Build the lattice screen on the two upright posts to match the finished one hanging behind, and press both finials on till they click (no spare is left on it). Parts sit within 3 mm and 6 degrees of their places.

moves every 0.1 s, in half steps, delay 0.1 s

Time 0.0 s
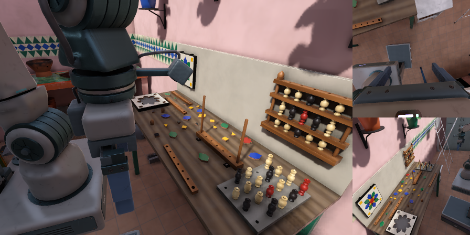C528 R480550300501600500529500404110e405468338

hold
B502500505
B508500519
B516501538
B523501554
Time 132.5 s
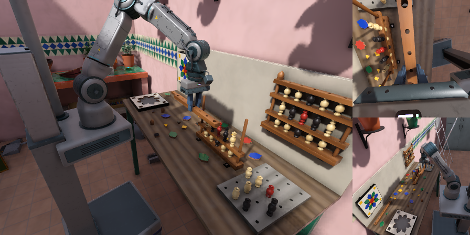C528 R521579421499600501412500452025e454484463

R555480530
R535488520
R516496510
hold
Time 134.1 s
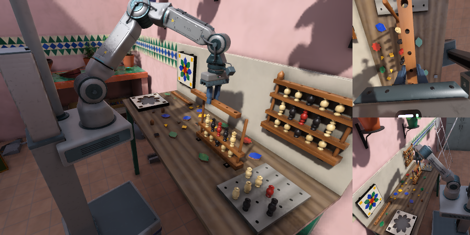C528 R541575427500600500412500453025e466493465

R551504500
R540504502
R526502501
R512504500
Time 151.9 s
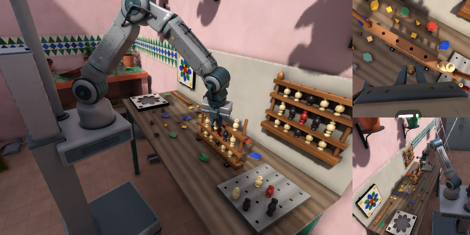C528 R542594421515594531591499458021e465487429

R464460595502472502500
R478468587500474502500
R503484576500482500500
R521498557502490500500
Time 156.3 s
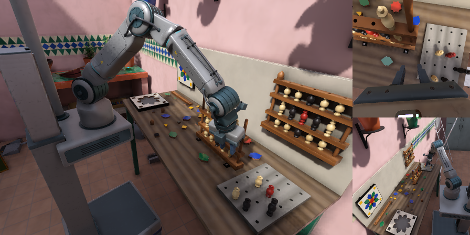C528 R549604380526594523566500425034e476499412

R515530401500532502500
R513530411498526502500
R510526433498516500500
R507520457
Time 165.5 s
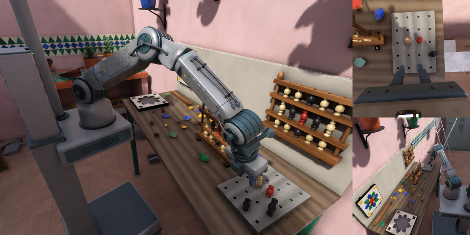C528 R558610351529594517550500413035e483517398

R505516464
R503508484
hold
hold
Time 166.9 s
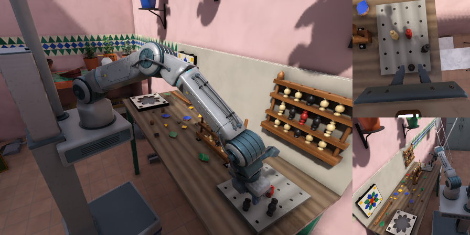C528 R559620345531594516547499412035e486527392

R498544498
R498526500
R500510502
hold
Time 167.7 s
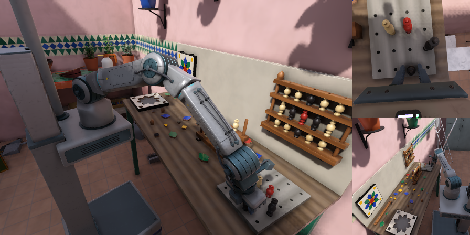C528 R559630345531594515546499411022e487533390

hold
R500492500
R500482500
R498464508
R497444522
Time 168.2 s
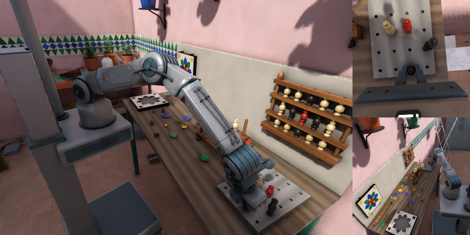C528 R559629345531594515546499411021e487531391

R495434546
R489440571
R488450589
R486456595
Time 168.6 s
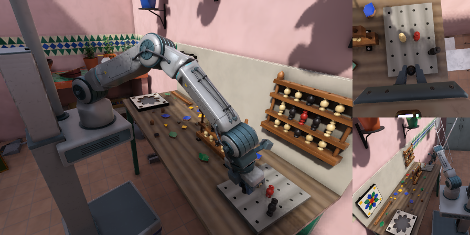C528 R558616354531594515546499411021e485518398

R486458595
R486458595e480444567
R486458595
R484456595
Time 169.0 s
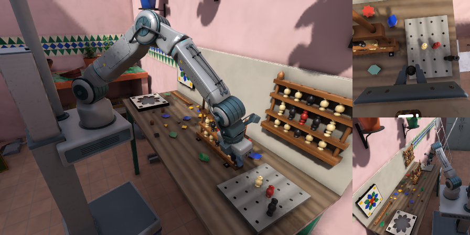C528 R555607375531594515546499411021e480504412

R482456594
R481456592502498502500
R479458592
R477458591
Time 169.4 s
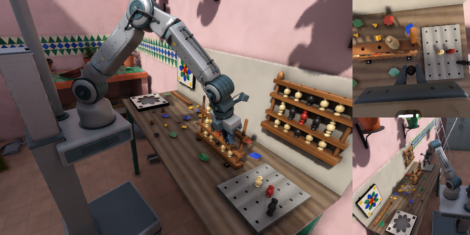C528 R551598395531594516547500412021e472493425

R476458593500500500500
R481458592
R493468584
R514484568
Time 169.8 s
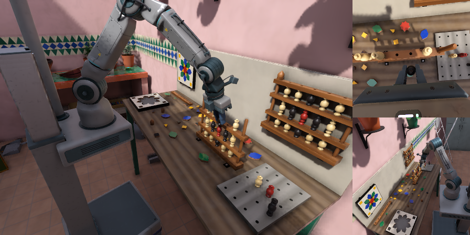C528 R546589415530594516547500412021e462484435

R526500550
R526508530
R519508514
R509508504
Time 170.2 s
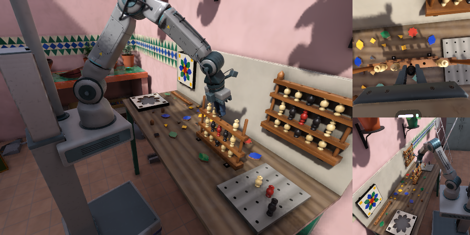C528 R551588427530594516547500412021e464485440

R502506500
R498504500
R498504500
R500502500
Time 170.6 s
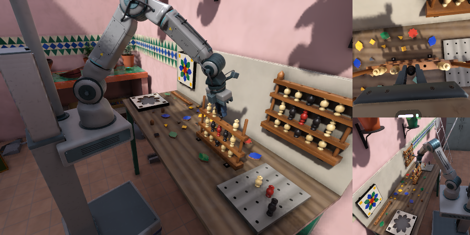C528 R551589427530594516547500412021e464486440

hold
hold
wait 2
R500506500500500498500
R500512502
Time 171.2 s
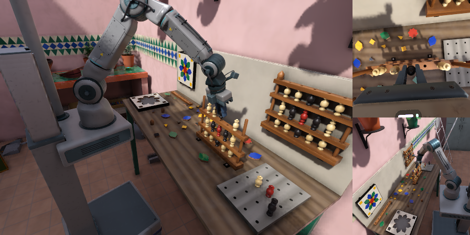C528 R552589427530594516547500412021e464486440

R500514502500500498500
R500514500
R500514500
R500512500
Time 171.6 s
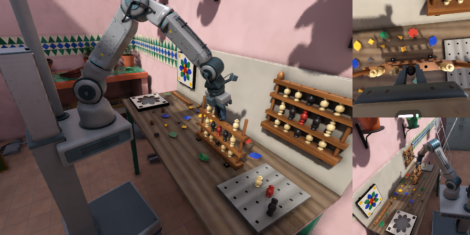C528 R552592427531593517547500412021e465486440

R500508500
hold
hold
R500500500500500500510
R500500500500500500508
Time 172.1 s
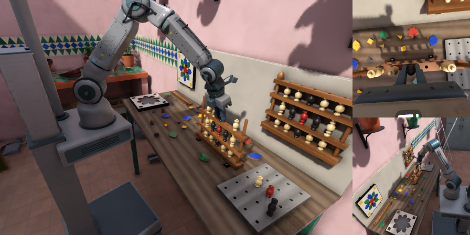C528 R552594428531593516547500412021e466487439

hold
hold
R498498500
R491494496
R478490487
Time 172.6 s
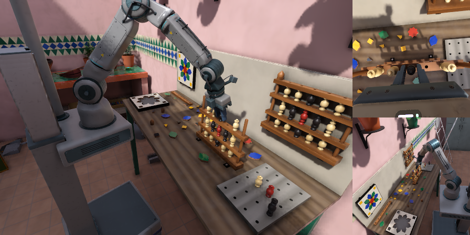C528 R551593427531593516547500412029e466487439

R463484472e473480492
R454482454e471478484
R481498433e498498471
R516518415500500500503e532522462
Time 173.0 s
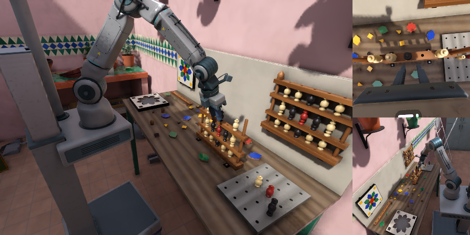C528 R544590420532593516547499412029e461483437

R539534410e553540460
R547534414
R548534416500500502500
R554534417
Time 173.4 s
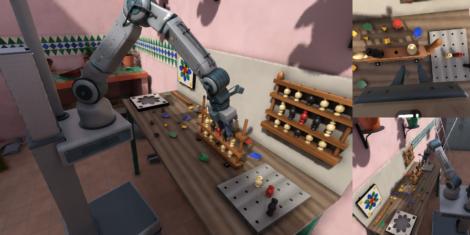C528 R552597401531594517547500412032e470490429

R558534420500502500500
R559534422500502500503
R563534425
R566534428
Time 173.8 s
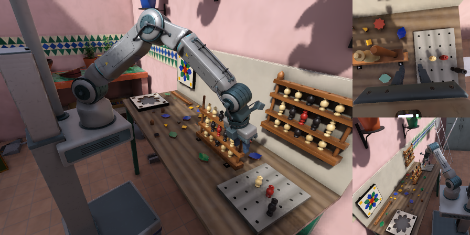C528 R564604384530594516547501412035e482504418

R561534435
R553532444
R537524461
R519514477
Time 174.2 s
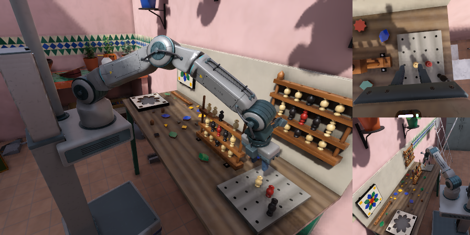C528 R577611370530594516547501412035e491523408

R508504489
hold
hold
hold
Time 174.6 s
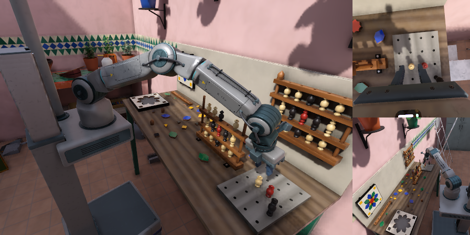C528 R578613368530594516546500411035e492528405

R500500500
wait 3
R500508502
R500520502
R498538502
R498554500498500500500e510524502
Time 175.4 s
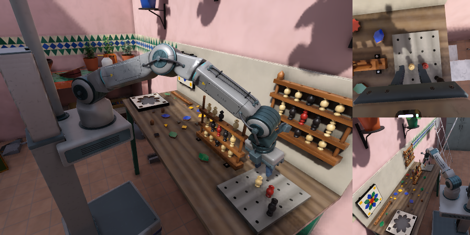C528 R578615368530594516547500411035e492529405

R498560500e512532500
R500558502e510532500
R500544500
R500526500
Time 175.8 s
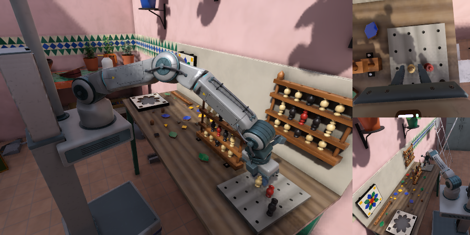C528 R578627368530594516547500412035e495535405

R500512500
hold
hold
R500498500500500500465
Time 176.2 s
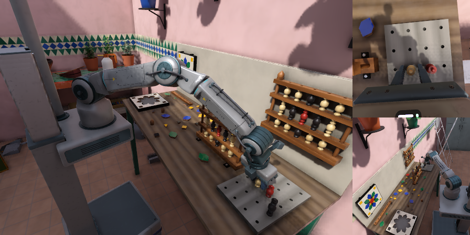C528 R578630368530594515547499411035e495537404

hold
hold
hold
R498498500
R500486500
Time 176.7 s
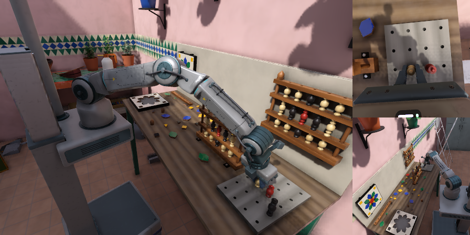C528 R578630368530594515547499411021e495537404

R498470502
R489446514
R480428528
R463424550
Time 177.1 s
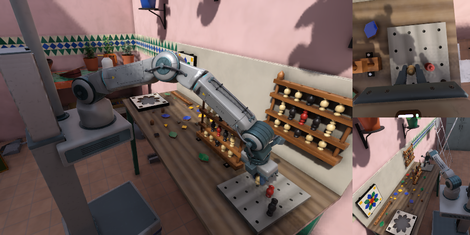C528 R577624369531594515546499411021e494532406

R450432565
R444434572
R442436572
R442438572
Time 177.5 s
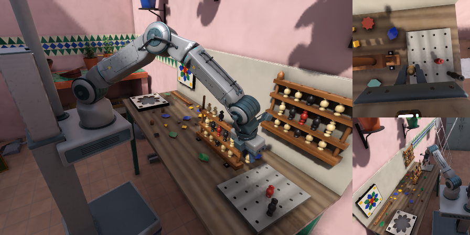C528 R568609382531594515546499411021e486511415

R442438574e444424554
R444438574e440430553
R446440574502498502500e437436546
R458444573e444448543
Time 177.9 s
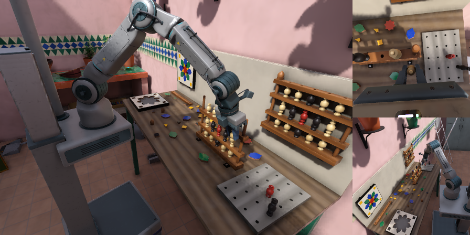C528 R554594400531594516547499412021e470490429

R475454570
R508476561
R535496546
R542508531
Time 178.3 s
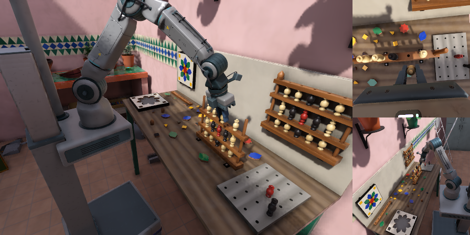C528 R550586413530594516547500412021e465486435

R533508519
R516506510
R505508503
R500508500
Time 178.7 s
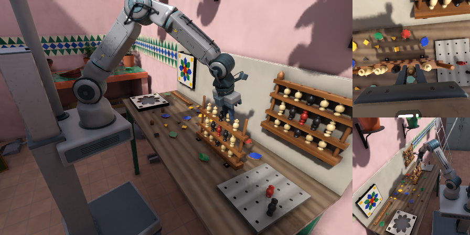C528 R557588417530594516547500412021e469489437

hold
hold
hold
R500502500
hold
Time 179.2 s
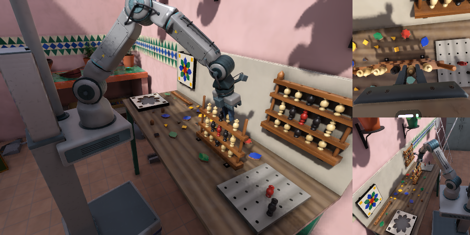C528 R557589417530594516547500412021e469489437

hold
hold
R500508500500500498500
R500516500
R500518500500500498500
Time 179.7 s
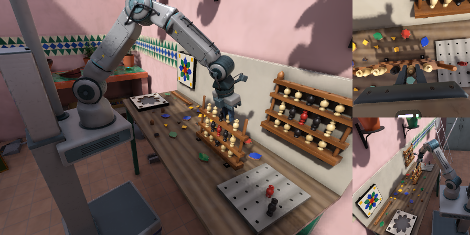C528 R557589418530594516547500412021e469490436

R500514500
R500512500
R500512500
hold
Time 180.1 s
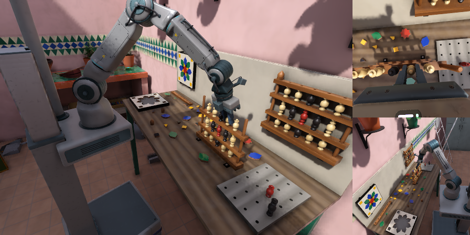C528 R557593418531593517547500412021e470490436

hold
hold
R500502500500500500510
R500502500500500500508
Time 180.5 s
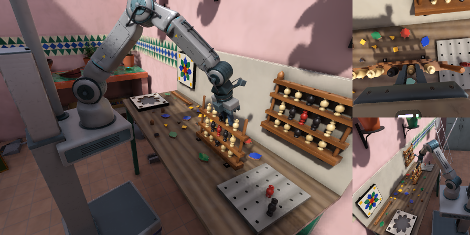C528 R557594418531593517547500412026e471491436

hold
hold
R495496497
R484490490
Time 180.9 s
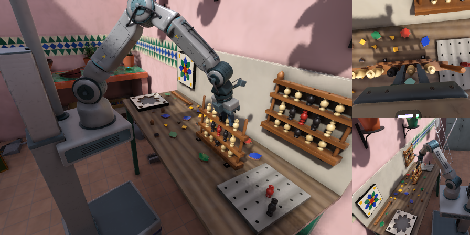C528 R557594418531593517547500412029e471491436

R465478482
R443464472
R429466489502506502500
R426480530503516505500
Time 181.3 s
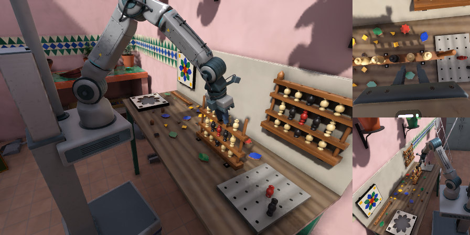C528 R548588413532593516547500411029e465486434

R436500570505522505500
R446514591505526505500
R453520598505528507500
R458520602507528508500
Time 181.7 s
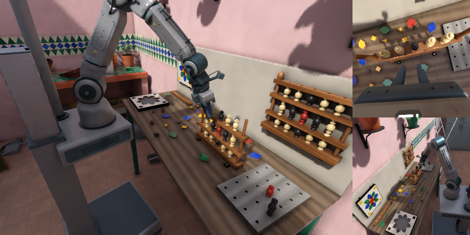C528 R534589428531594515531505405029e453479439

R460520602507528506503
R462520602507528506500e476498554
R468520606507528506500
R473522609507528506500
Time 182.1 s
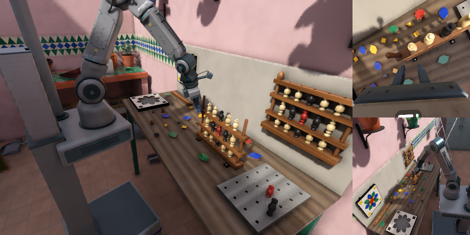C528 R526593451530595513510511401032e447477450

R476520607507528506500
R480520606507528506500
R483520609507528506500
R485520609507528506500
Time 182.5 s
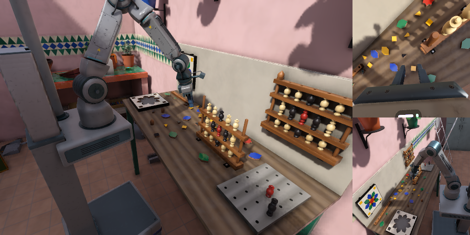C528 R521598474528595512488516402032e444479463

R483520609507528506500
R483520609507528506500
R483520609507528506503
R483520609507528506500
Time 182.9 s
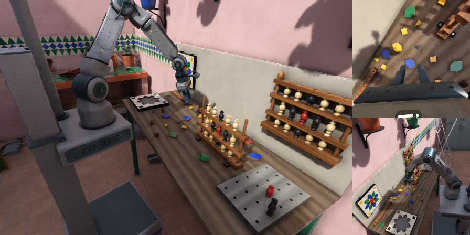C528 R518602498526596511467520408032e440485479

R485518609507528506500
R485520609507528506500
R483520609507528506500e469554571
R484520607507528504500
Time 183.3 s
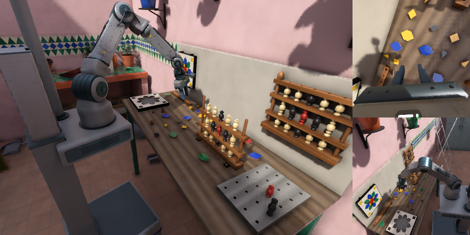C528 R514607522524597510448522418035e434495495

R483520609507526504500
R485520609507528506500
R485520609507528506500
R483520609507528506500
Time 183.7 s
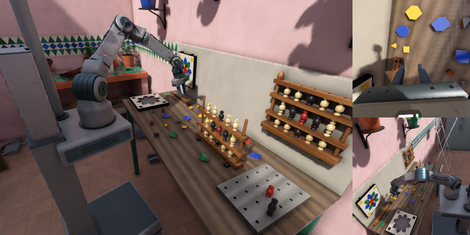C528 R511611545522597510431523431035e428507509

R485522609507528506503
R488524608507528504500
R495530603507524504500
R503534595505516503500
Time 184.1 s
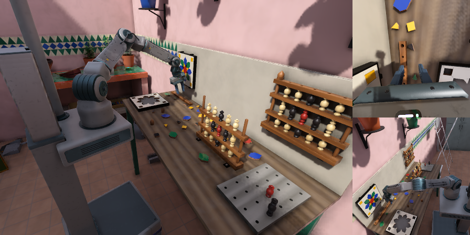C528 R507616569521597510418523448038e427523519

R510534571504510503500
R511526545
R510514522
R505506507
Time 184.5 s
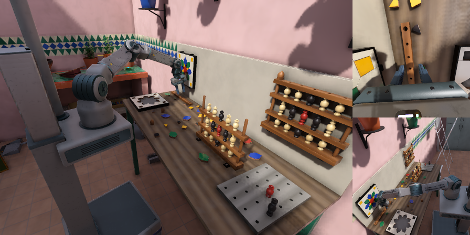C528 R509622583520598510414522454038e433538523

hold
hold
hold
R500500500
hold
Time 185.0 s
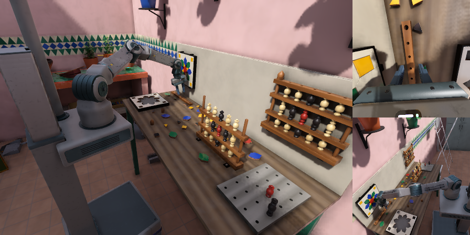C528 R509623583520597511414522454038e434539523

hold
R504512501
R507528504
R509546504502498500500
R511554504
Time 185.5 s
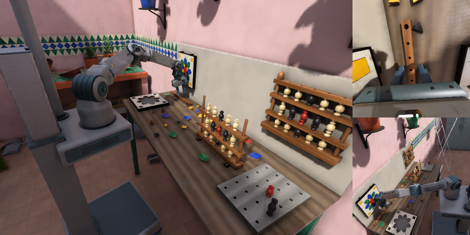C528 R510627584520597511414522454038e435542523

R511548504e512540502
R507536504
R502518502
hold
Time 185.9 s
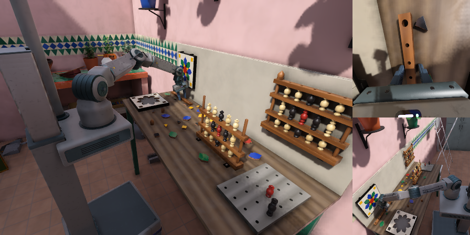C528 R512636585519597511415522453038e438549524

hold
R500500500500500500462
hold
hold
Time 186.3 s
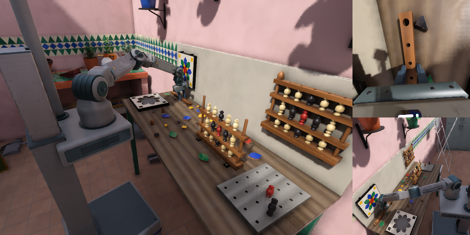C528 R512636585520597512415523453026e438550524

hold
R500500498
R498490498
R495478497
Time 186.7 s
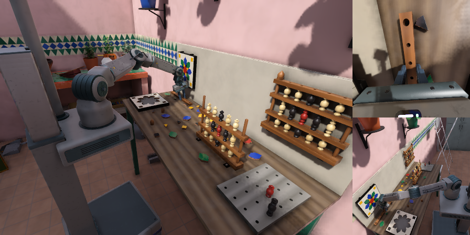C528 R512636585519597512415523453026e438550524

R483460492
R476450487
R476458487
R484474490
